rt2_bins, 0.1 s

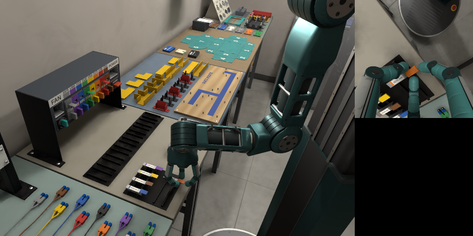R 310 -28 32, -7 3 -100, 3 100 2, 22, tips 0 -19 153, 16 9 153, -17 10 152. Base. Camera 395 551 684, -8 -81 -58, -100 4 7

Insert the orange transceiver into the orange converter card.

0 128 128 128 128 128 128 217 128 128 128 128 128 128 128 128 128 128 128 128
